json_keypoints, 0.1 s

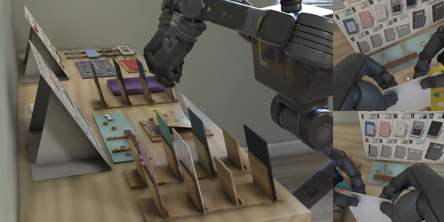R 456 55 190, -19 63 -75, 94 -9 -32, 0, tips 15 40 124, 23 52 125, 7 52 125, -9 40 62, -21 40 56. L 458 120 186, -29 -34 -89, -95 -2 31, 2, tips 15 -37 124, 24 -54 126, 7 -55 125, -10 -42 56, -22 -42 51. Base. Camera 825 1295 531, -27 -90 -33, -96 29 0
{"right": {"points": [478.9, -20.4, 280.5, 446.2, 55.9, 193.3, 465.1, 54.1, 186.9], "thumb": [15.2, 39.8, 123.6], "index": [23.4, 52.5, 125.2], "middle": [6.9, 52.2, 125.0], "ring": [-9.4, 39.9, 62.0], "little": [-20.6, 39.6, 55.9]}, "left": {"points": [493.3, 160.3, 293.3, 447.8, 119.3, 189.5, 469.1, 119.7, 182.4], "thumb": [15.1, -36.8, 124.3], "index": [24.1, -53.8, 125.6], "middle": [6.7, -54.7, 125.4], "ring": [-10.1, -42.4, 56.0], "little": [-21.8, -41.6, 50.8]}, "base": [0.0, 0.0, 0.000]}

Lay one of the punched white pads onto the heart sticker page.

{"right": {"points": [479.0, -20.3, 280.7, 446.2, 56.0, 193.5, 465.1, 54.2, 187.2], "thumb": [20.4, 75.7, 103.7], "index": [18.9, 33.0, 115.0], "middle": [4.2, 34.1, 114.1], "ring": [-9.4, 39.9, 59.0], "little": [-21.0, 39.5, 54.8]}, "left": {"points": [493.3, 160.1, 293.2, 443.7, 119.2, 190.7, 473.1, 119.7, 181.0], "thumb": [15.1, -31.8, 124.3], "index": [24.1, -60.8, 125.6], "middle": [6.7, -60.7, 125.4], "ring": [-10.6, -41.9, 56.7], "little": [-21.8, -40.6, 51.8]}, "base": [-0.1, -0.1, 0.000]}
